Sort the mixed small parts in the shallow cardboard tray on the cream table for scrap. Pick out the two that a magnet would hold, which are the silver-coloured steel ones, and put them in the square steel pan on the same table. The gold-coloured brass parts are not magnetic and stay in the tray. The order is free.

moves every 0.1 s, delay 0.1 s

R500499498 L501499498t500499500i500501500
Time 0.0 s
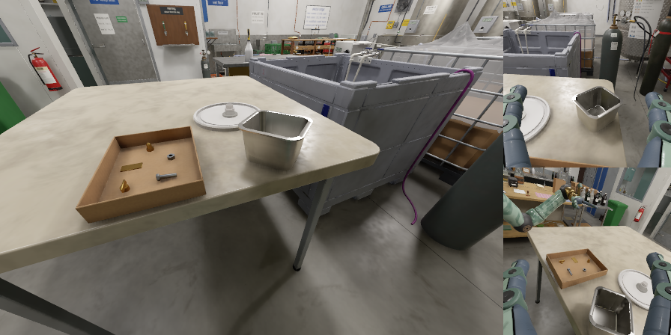C537 R550467306404509525521468592083t500451596i500549597e578505249 L441483336590507544543505410083t500550596i500451597e423519272

L501503499498498501500t500490500i500512500
L501508500495494502500t500488500
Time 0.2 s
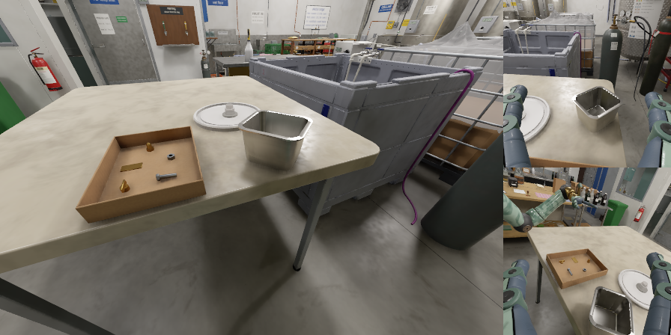C537 R549467306404509525521468592083t500451596i500549597e578505249 L441483336590507544544504410083t500549596i500452597e423519272

L501513500493491502500t500489500i500511500
L501518501491488503500t500492499i500510499
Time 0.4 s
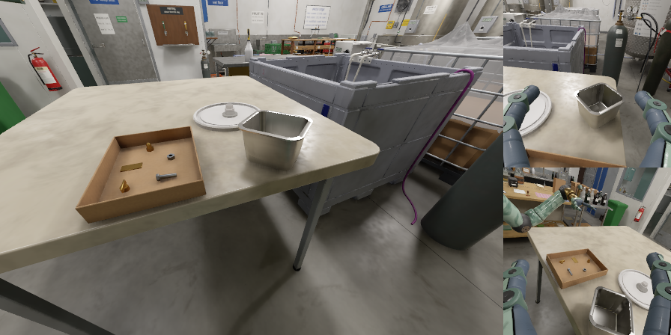C537 R549467306404509525521468592083t500451596i500549597e578505249 L441486337587511548549501413068t500540597i500461597e423519270

R501500498 L502520502489486504500t500494500i500511500
L502521502488486504500t500495500i500511500
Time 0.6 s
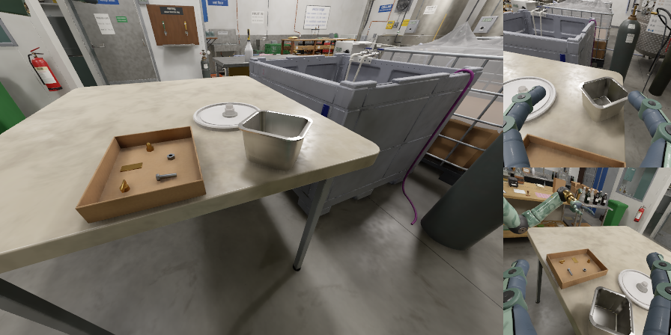C537 R549467306404509525521468592083t500451596i500549597e578505249 L441490338582517555557496418058t500535596i500466597e423521268

L502521502488486504500t500495500i500510500
L502521502489486504500t500494500i500505500
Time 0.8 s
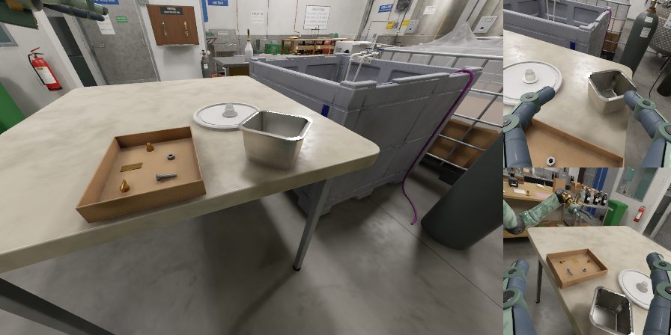C537 R549467306404509525521468592083t500451596i500549597e578505249 L441495339575525562565491425049t500532597i500473597e423523264

L502521502489486504500t500493500i500504500
L502521502488486504500i500501500
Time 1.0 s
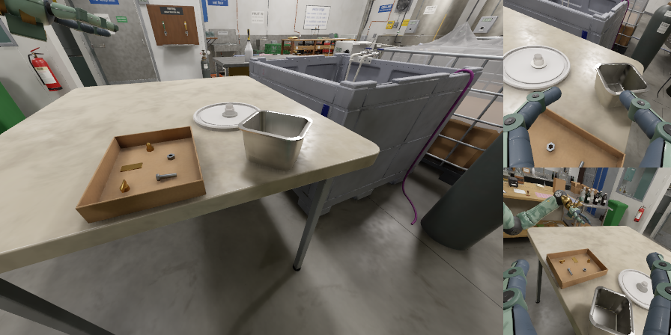C537 R549467306404509525521468592083t500451596i500549597e578505249 L441500340567532567573487433042t500529596i500476597e424524262

L502520503488486504500t500495500i500515497e504504496
L502521503489486504500i500501500
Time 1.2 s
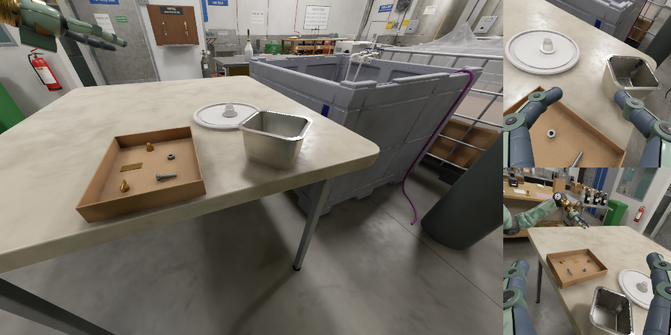C537 R549467306404509525521468592083t500451596i500549597e578505249 L441505340559540570580483443037t500525597i500477597e424524260

L502521503489486504500t500489498i500514496
L502521502488486504500t500499500i500494501
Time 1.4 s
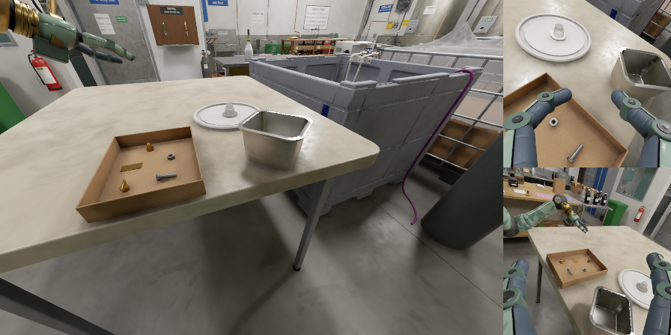C537 R550467306404509525521468592083t500451596i500549597e578505249 L442510342550548572586481453029t500523597i500483596e425525259

L502521503488486504500i500495501
L502521503489486504500
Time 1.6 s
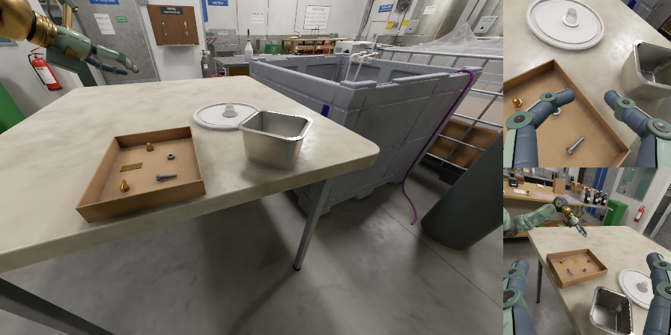C537 R549467306404509525521468592083t500451596i500549597e578505249 L442515342541556572591480464024t500519596i500484596e425526258

L502521503489486504500
L502521503488486504500e509503508
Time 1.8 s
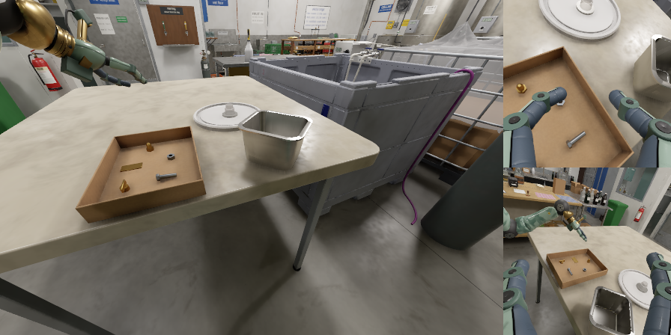C537 R549467306404509525521468592083t500451596i500549597e578505249 L442520343531563571595481476032t500522596i500479597e426526259

L502521503488486504500e510503510
L503521503489486504500e510502511
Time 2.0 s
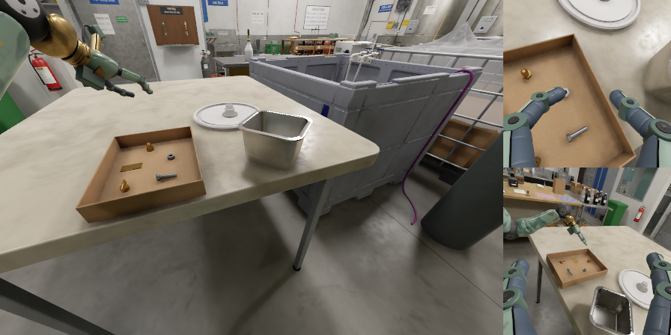C537 R550467306404509525521468592083t500451596i500549597e578505249 L442525344522570568598482488033t500522597i500479597e428527260

L502521503489486504500
L502521504488486504500e501496513
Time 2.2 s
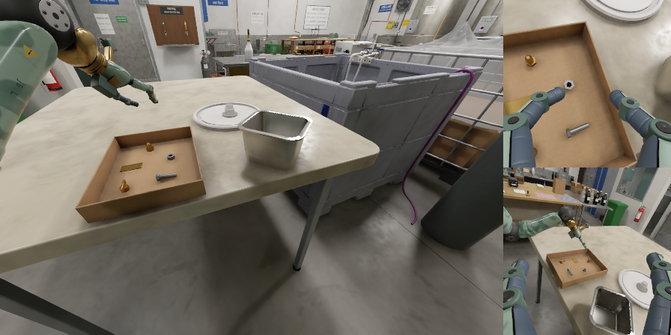C537 R549467306404509525521468592083t500451596i500549597e578505249 L443530345513576563599484500033t500522597i500479597e430527262

L502521504488487504500e493491514
L502521504489487504500e491489516
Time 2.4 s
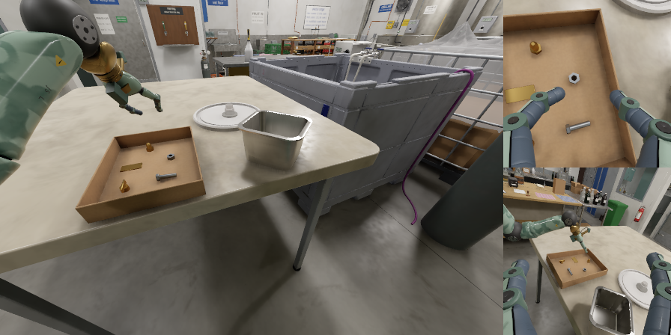C537 R549467306404509525521468592083t500451596i500549597e578505249 L443535346504582557599488511033t500522597i500479597e430527265

L502520503489487503500e494490517
L502518503490487503500e498491517
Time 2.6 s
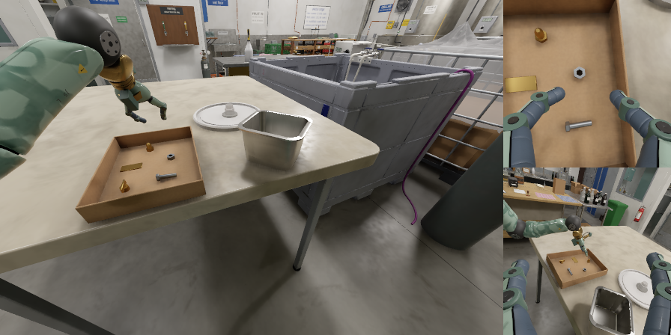C537 R549467306404509525521468592083t500450596i500549597e578505249 L443540347496586550597492522033t500522597i500479597e428524268

L501515502492489503500e501492515
L501512501493492502500e502494513
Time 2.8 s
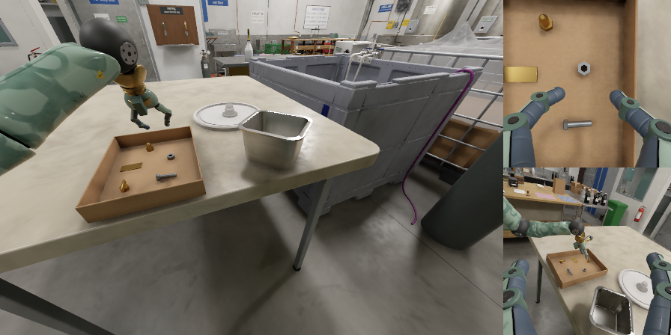C537 R549467306404509525521468592083t500451596i500549597e578505249 L443544348490590543595496531033t500522597i500479597e428522271

R500499498 L501508500495495501500e503497509
hold
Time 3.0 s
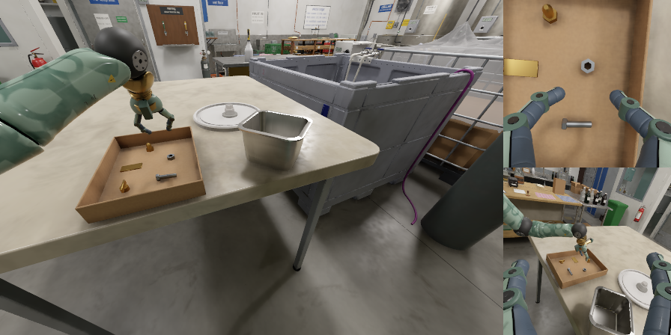C537 R549467306404509525521468592083t500450596i500549597e578505249 L444546348486592538593499536033t500522597i500479597e428521273

hold
hold
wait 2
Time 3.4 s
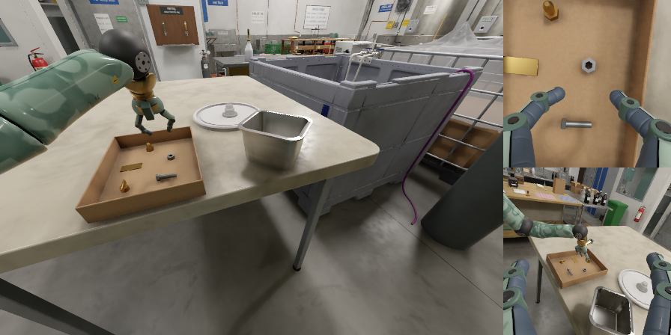C537 R549467306404509525521468592083t500451596i500549597e578505249 L444547348486592537593499537033t500522597i500479597e428521274

L500498498
hold
hold
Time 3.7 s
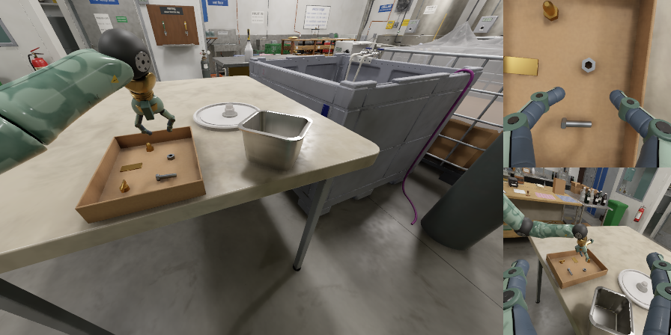C537 R549467306404509525521468592083t500451596i500549597e578505249 L444547348486592537593499537033t500522597i500479597e428521274

L500501499
L499511502500501500500e496496503
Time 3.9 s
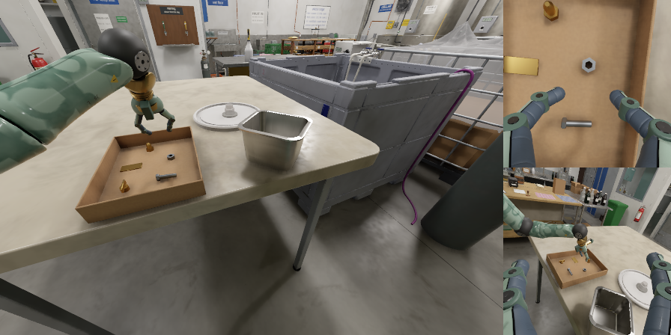C537 R549467306404509525521468592083t500451596i500549597e578505249 L444547348486592537593499537033t500522597i500479597e428521274

L499522505e492492505
L497528508500502500500e493491507
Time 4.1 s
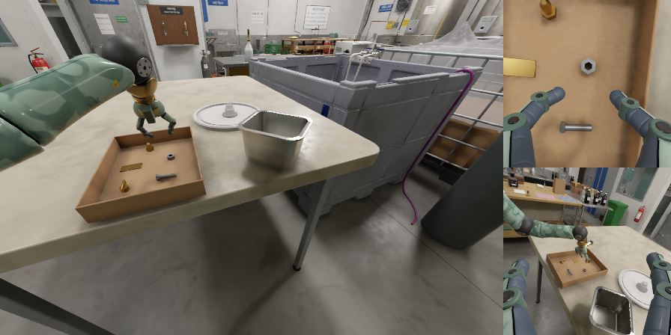C537 R549467306404509525521468592083t500451596i500549597e578505249 L443550349486592537593499536033t500522597i500479597e427520274

L497531509e497492509
L497530509501502500500e500493511
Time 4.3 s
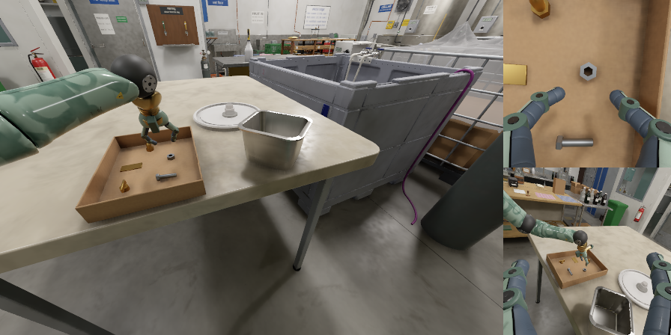C537 R549467306404509525521468592083t500451596i500549597e578505249 L443557351487592537594500535033t500522597i500479597e425518276

L497528507e504496510
L498522505500501500500
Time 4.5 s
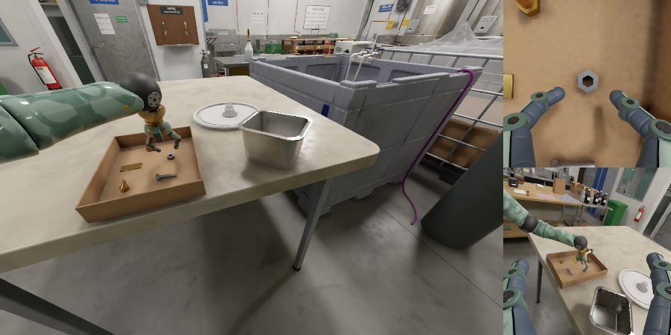C537 R549467306404509525521468592083t500450596i500549597e578505249 L442563354487592538594499534033t500522597i500479597e425517278

L499515503500501500500
L500507501
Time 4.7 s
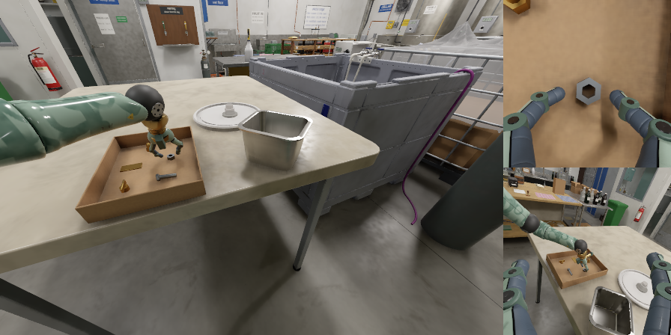C537 R549467306404509525521468592083t500451596i500549597e578505249 L442568355487592538594499533033t500522597i500479597e426517279

hold
L500499499
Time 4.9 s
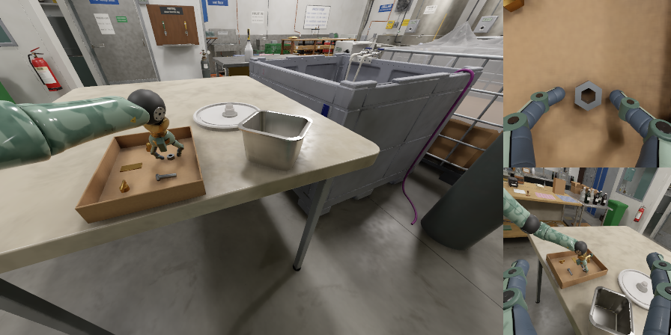C537 R549467305404509525521468592083t500450596i500549597e578505249 L441569355487592538594499533033t500522597i500479597e427517280

hold
Lt500495500i500505500
hold
Lt500495500i500505500
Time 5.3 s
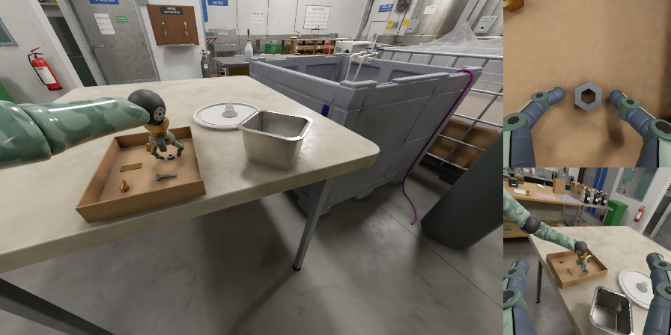C537 R549467306404509525521468592083t500451596i500549597e578505249 L441569355487592538594499533032t500521597i500479597e427517280

Lt500495500i500505500
Lt500495500i500505500
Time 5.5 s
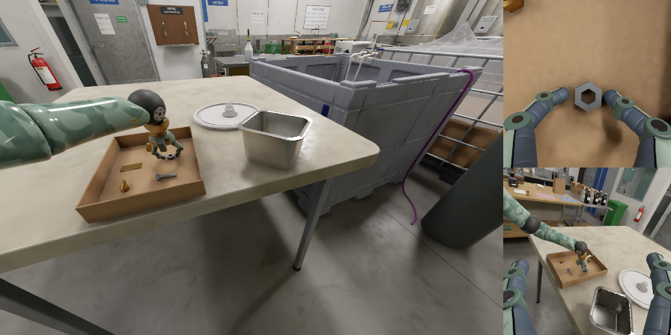C537 R549467306404509525521468592083t500451596i500549597e578505249 L441569355487592538594499533024t500518597i500483597e428517280

Lt500495500i500505500
Lt500498499i500504499
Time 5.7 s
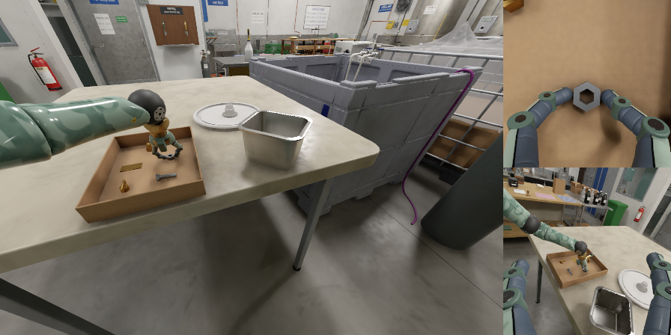C537 R549467306404509525521468592083t500451596i500549597e578505249 L441569355487592538594499533020t500515597i500484597e428517280

Lt500494497i500510496
Li500511496
